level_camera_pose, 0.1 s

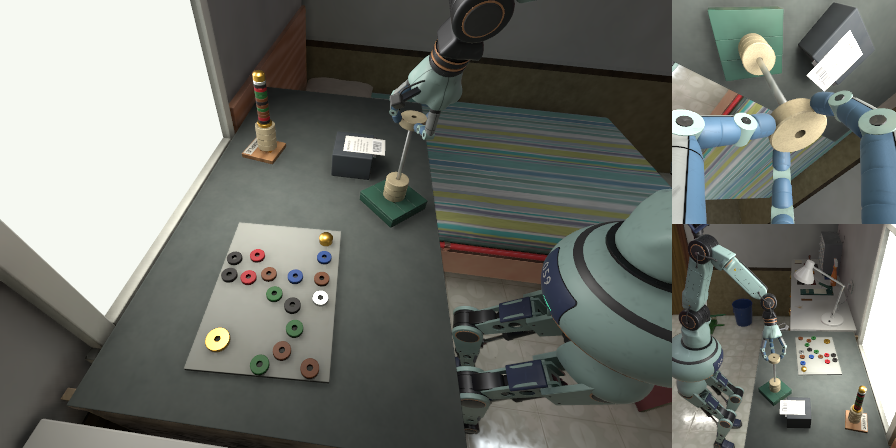R 180 326 584, -4 92 39, -10 -39 92, 43, tips 0 -16 133, 32 15 148, -33 16 148. Base. Camera 573, 4 74 67, 100 -5 0
R545582396496592539490461592043t500500500i500500500m500500500 B500500500

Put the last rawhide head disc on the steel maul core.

R545586396496592539490461592029t500501500i489498498m511498498
